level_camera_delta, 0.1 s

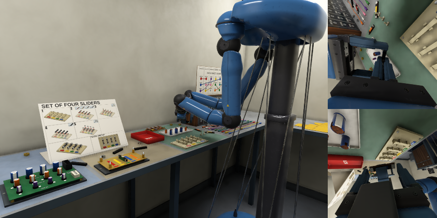R 146 283 1367, -20 71 -68, 96 0 -28, 80. L 144 291 1365, 20 71 68, -22 71 -67, 7. Base. Camera 408, 0 15 99, 100 -2 0

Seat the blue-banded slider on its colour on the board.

R505484515 L500500500500500500493 B500500500
